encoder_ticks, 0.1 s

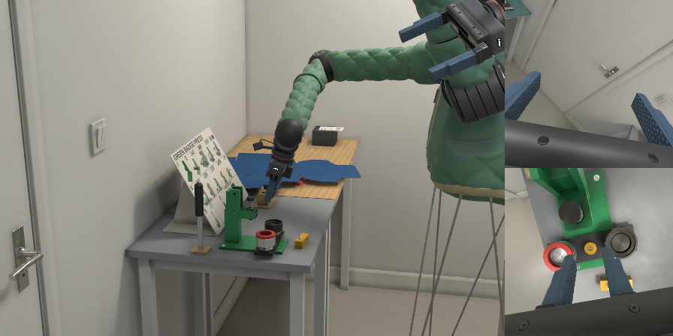R joints 84 36 -106 123 -123 76 95, 634 -45 165, 29 2 -96, -2 -100 -2, 32. L joints 154 9 72 128 90 96 -104, 219 763 703, 88 24 -40, 41 -82 41, 110. Torso joints 806. Base. Camera 235 1937 842, 21 -94 -28, -98 -22 -1
3004,2458,837,3444,652,2907,3128,32,3803,2154,2865,3504,3075,3138,867,110,806,0,0,2048

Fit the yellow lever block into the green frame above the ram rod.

2964,2454,840,3466,654,2955,3287,32,3804,2153,2864,3504,3075,3139,868,110,805,0,0,2048
